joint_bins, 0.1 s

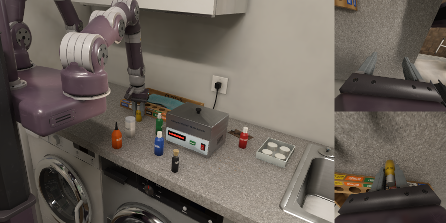R joints -22 70 -6 96 0 10 -1, 501 -9 45, 16 7 -98, -38 92 0, 27. L joints 17 12 44 92 0 32 73, 403 294 195, 0 0 -100, -100 1 0, 70. Torso joints 902. Base. Camera -423 -793 579, 76 51 -40, 57 -82 5

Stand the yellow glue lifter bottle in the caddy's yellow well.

128 127 128 129 128 129 128 66 128 128 128 128 128 128 128 191 128 128 128 128
